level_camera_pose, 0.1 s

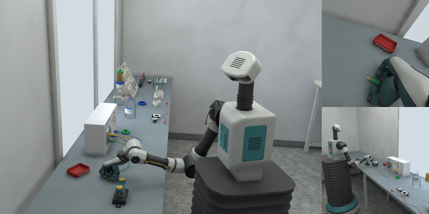R -220 897 1450, -12 96 -26, -91 0 41, 14, tips 17 26 106, 18 68 108, 6 44 74, -10 40 66, -21 39 59. Base. Camera 896, 2 32 95, 100 -5 0
R445724613488596474409500541014t500500500i500500500m500500500r500500500l500500500 B500500500

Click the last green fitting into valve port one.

R445725613488596474409500541014
